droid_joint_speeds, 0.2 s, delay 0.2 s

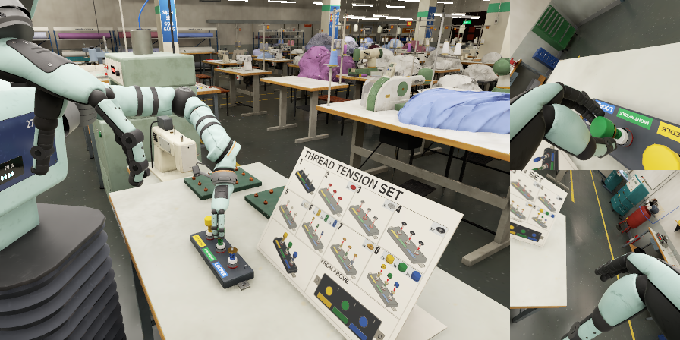R joints 105 95 -65 111 -117 98 -166, 467 -309 1225, 0 0 -100, 100 0 0, 81, tips 13 -10 103, 18 89 104, 3 90 105. L joints 70 64 -77 104 115 -47 -24, 461 144 883, 1 0 -100, -18 98 -1, 29, tips 14 -18 105, 21 -60 105, 6 -60 105. Torso joints 254. Base. Camera 664 -575 1336, -14 92 -37, 99 15 -1

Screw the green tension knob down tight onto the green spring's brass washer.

[0.01, 0.00, 0.00, -0.01, 0.00, 0.02, -0.01, 0.00, 0.000, 0.000, 0.000, 0.000, 0.000, 0.000, 0.000, 0.000, 0.000, -0.67, -0.13, 0.76, 0.55, -1.82, -1.28, 3.34, 0.66, 0.001, -0.005, 0.000, -0.005, -0.003, 0.000, 0.000, 0.000, 0.000, -0.004, 0.000, 0.000, 0.00]
